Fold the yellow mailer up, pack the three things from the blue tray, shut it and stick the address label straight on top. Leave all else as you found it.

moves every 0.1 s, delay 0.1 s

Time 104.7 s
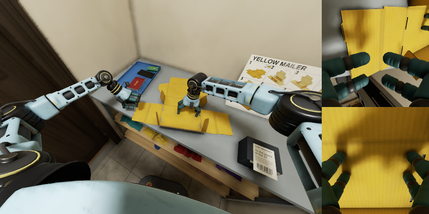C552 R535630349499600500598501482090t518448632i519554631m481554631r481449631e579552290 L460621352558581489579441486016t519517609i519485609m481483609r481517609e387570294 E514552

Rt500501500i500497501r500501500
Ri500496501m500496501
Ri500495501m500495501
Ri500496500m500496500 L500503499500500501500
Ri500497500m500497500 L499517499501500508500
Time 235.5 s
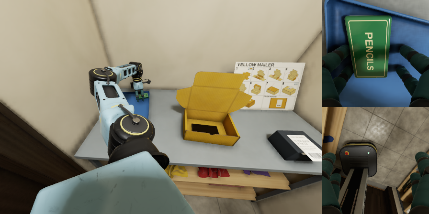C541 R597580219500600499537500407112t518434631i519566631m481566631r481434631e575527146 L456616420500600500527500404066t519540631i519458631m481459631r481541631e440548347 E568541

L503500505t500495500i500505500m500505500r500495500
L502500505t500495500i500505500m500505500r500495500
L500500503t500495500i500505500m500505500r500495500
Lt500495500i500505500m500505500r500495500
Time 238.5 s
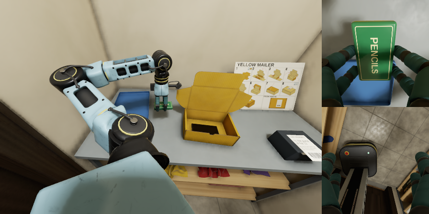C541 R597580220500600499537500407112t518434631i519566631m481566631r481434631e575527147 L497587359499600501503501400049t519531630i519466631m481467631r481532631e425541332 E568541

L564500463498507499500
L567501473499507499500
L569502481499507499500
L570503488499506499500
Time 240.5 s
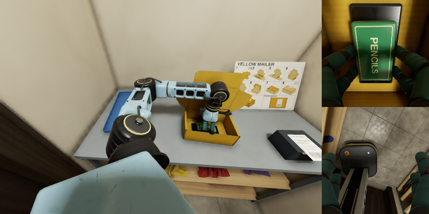C541 R597579219500600499537500407112t518434631i519566631m481566631r481434631e575527146 L553613345500600500484500401049t519531630i519466631m481467631r481532631e477562357 E568541

hold
Lt500483496i500529492m500529492r500473492
Lt500494499i500510498m500510498r500490498
Lt500501500i500499500m500499500r500501500
Lt500503500i500497500m500497500r500503500
Lt500505500i500495500m500495500r500505500
Lt500510500i500491500m500491500r500509500
Lt500508500i500494500m500494500
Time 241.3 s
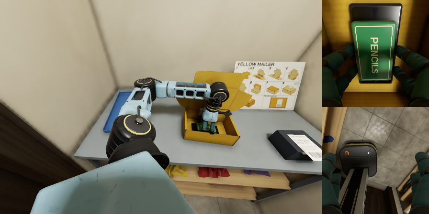C541 R597579219500600499537500407112t518434631i519566631m481566631r481434631e575527146 L553613345500600500484500401058t519536631i519462631m481463631r481536631e477562357 E568541

Li500497500r500505500
L499497499t500501500r500501500
L500481499i500501500
L500463499
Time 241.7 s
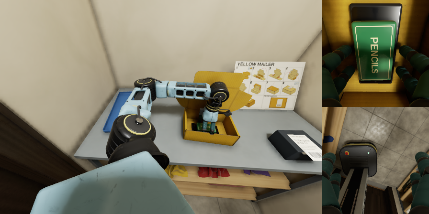C541 R597579219500600499537500407112t518434631i519566631m481566631r481434631e575527146 L553612345500600500484500401069t519542631i519457631m481458631r481542631e477562357 E568541

L499448498
L499441495
L498442484
L497446471
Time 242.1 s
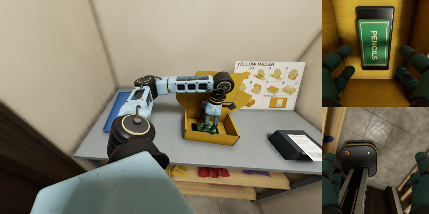C541 R597579219500600499537500407112t518434631i519566631m481566631r481434631e575527146 L553600345500600500484500401068t519542631i519458631m481458631r481542631e479560357 E568541

L496454456e522485499
L496463448e522480499
L497476458e516483499
L497487474
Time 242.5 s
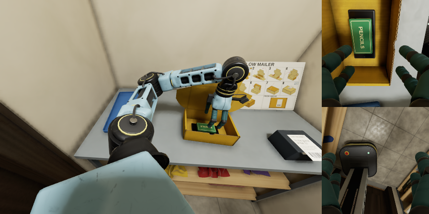C541 R597580219500600499537500407112t518434631i519566631m481566631r481434631e575527146 L552585334501600500484501401068t519542631i519458631m481458631r481542631e484556357 E568541

hold
hold
hold
hold
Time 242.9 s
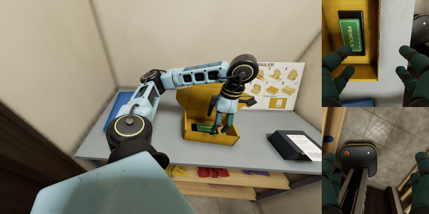C541 R597580219500600499537500407112t518434631i519566631m481566631r481434631e575527146 L552582328500600500484500401068t519542631i519458631m481458631r481542631e487554357 E568541

R496506513500508500500
R492512528500516500500
R488520546500525500500
R486524557500531499500
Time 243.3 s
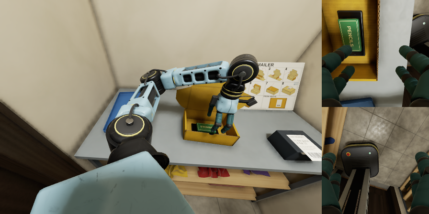C541 R596581223499600499531500405112t518434631i519566631m481566631r481434631e576526149 L552582328500600500484500401068t519542631i519458631m481458631r481542631e487554357 E568541

R485527563501535499500
R484527564501536499500
R484526560502534499500e508496560
R486523552502530499500
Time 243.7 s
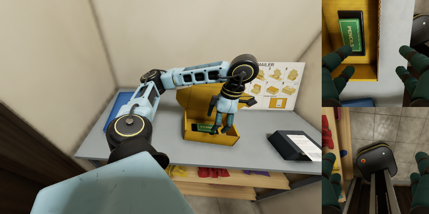C541 R593589240500600498497498400112t518434631i519566631m481566631r481434631e581524166 L552582328500600500484500401068t519542631i519458631m481458631r481542631e487554357 E568541

R490516536502521499500
R494508520
R497503508
hold
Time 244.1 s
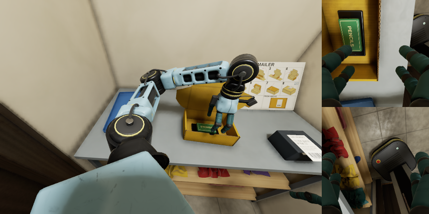C541 R589595253500600499471499404112t518434631i519566631m481566631r481434631e582523179 L552582327500600500484500401068t519542631i519458631m481458631r481542631e487554356 E568541

hold
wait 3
R500499498
hold
hold
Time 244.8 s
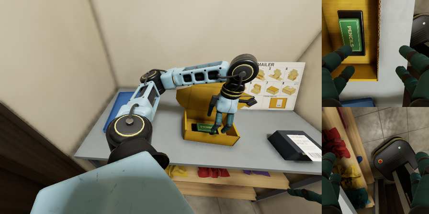C541 R589595254500600500470500405112t518434631i519566631m481566631r481434631e582523180 L552582328500600500484500401068t519542631i519458631m481458631r481542631e486554357 E568541

hold
hold
B499497504
B498492512
B497486522
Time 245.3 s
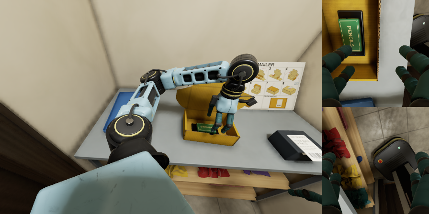C541 R589595254500600500470500405112t518434631i519566631m481566631r481434631e582523179 L552582328500600500484500401068t519542631i519458631m481458631r481542631e486554356 E568541

B496481531
B496475540
B495470548
R500500498 B494465556
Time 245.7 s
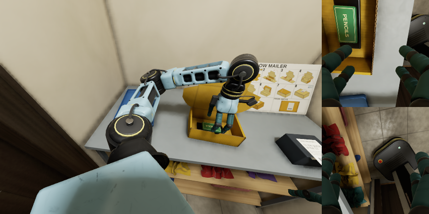C541 R589595254500600500470500405112t518434631i519566631m481566631r481434631e582523179 L552582327500600500484500401068t519542631i519458631m481458631r481542631e487554356 E568541

B493461563
B493457569
B493453574
B492450578
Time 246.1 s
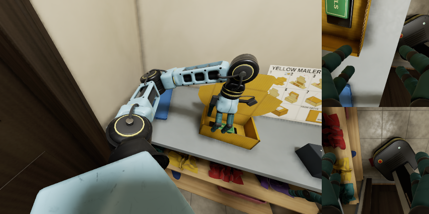C541 R589595254500600500470500405112t518434631i519566631m481566631r481434631e582523179 L552582327500600500484500401068t519542631i519458631m481458631r481542631e487554356 E568541

B492448581
B492447584
B493446586
B492446586
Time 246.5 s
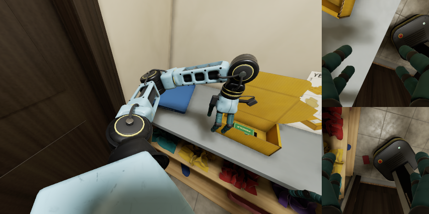C541 R590595254500600500470500405112t518434631i519566631m481566631r481434631e583523179 L552582328500600500484500401068t519542631i519458631m481458631r481542631e487554357 E568541

B492447585
B492448583
B493449580
B493452576
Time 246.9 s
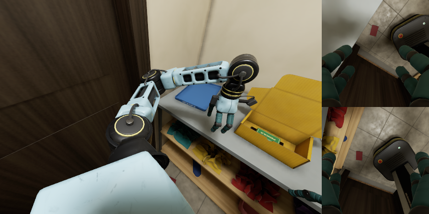C541 R590595254500600500470500405112t518434631i519566631m481566631r481434631e584523180 L552582328500600500484500401068t519542631i519458631m481458631r481542631e484554354 E568541

B493455571
B493459566
B494463559
B494467552
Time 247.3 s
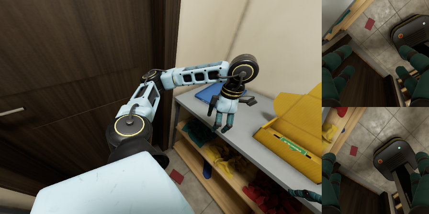C541 R589595254500600500470500405112t518434631i519566631m481566631r481434631e582523180 L552582328500600500484500401068t519542631i519458631m481458631r481542631e487554357 E568541

B495472544
B496478536
B497483527
B498489518
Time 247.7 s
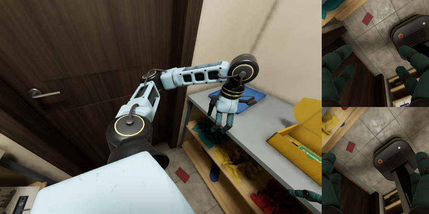C541 R589595254500600500470500405112t518434631i519566631m481566631r481434631e582523180 L552582328500600500484500401068t519542631i519458631m481458631r481542631e487554357 E568541

hold
hold
hold
hold
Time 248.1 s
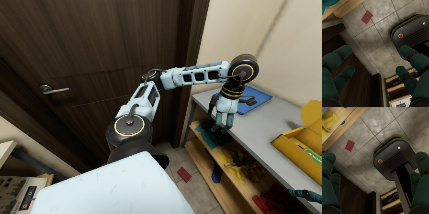C541 R589595254500600500470500405112t518434631i519566631m481566631r481434631e582523180 L552582328500600500484500401068t519542631i519458631m481458631r481542631e487554357 E568541

hold
hold
E495502
E475510
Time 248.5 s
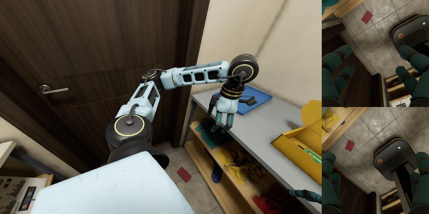C541 R589595254500600500470500405112t518434631i519566631m481566631r481434631e582523179 L552582328500600500484500401068t519542631i519458631m481458631r481542631e487554357 E568541

E443521
E409534
E383544
E372548
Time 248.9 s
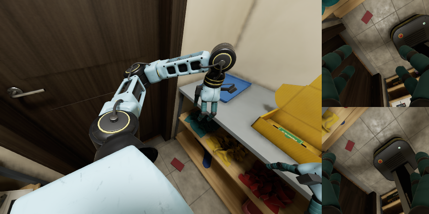C545 R584594272500600500488500401112t518434631i519566631m481566631r481434631e590522197 L534581337500600500502500400068t519542631i519458631m481458631r481542631e464553354 E558545

E378546
E401537
E436524
hold
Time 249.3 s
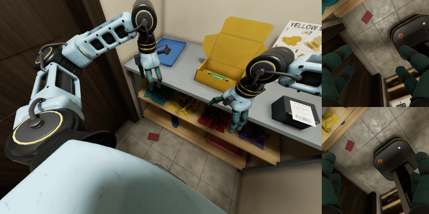C556 R554591313500600500538500407112t518434631i519566631m481566631r481434631e596519251 L478578346500600500551500414068t519542631i519458631m481458631r481542631e409550326 E529556

hold
hold
hold
hold
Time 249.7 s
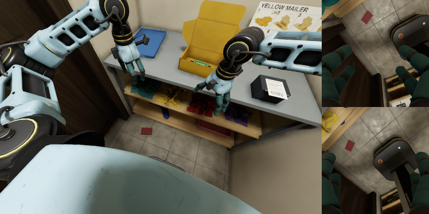C558 R544590320500600500548500412112t518434631i519566631m481566631r481434631e594519264 L465577344500600500560500420068t519542631i519458631m481458631r481542631e399549317 E522558

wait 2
R500501499 L500501499
R500504499e500505501 L500504499e501505501
R500508499e500509501 L500508499e501509501
R501513499e500514500 L501512499e501514501
R501517499e500519500 L501517499e501518501
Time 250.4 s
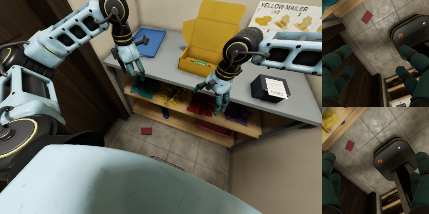C558 R544591320500600500548500412112t518434631i519566631m481566631r481434631e594519264 L465578344500600500560500420068t519542631i519458631m481458631r481542631e399550317 E522558

R501522499e500523500 L501521498e501523501
R500526499e500527501 L500525498e501526500
R500530499e500529501 L500529498e500528500
R500534498e500531502 L500534499e499530499
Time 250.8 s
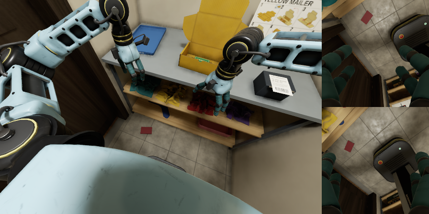C558 R545591320500600500548500412112t518434631i519566631m481566631r481434631e594519264 L465578344500600500560500420068t519542631i519458631m481458631r481542631e399550317 E522558

R500532498e500530501 L500532499e500530500
R500531499e500530501 L500531499e500530500
R500529499e500530501 L500528499e501529501
R500528499e500530501 L500528499e501529501
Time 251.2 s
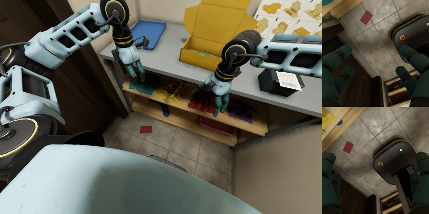C558 R544592320500600500548500412112t518434631i519566631m481566631r481434631e594519264 L465579344500600500560500420068t519542631i519458631m481458631r481542631e399550316 E522558

R501526499e500529500 L500527499e501528501
R501527499e500529500 L501527499e501529501
R501528499e500529500 L501528499e501529501
R500528499e500529501 L501528499e501529501
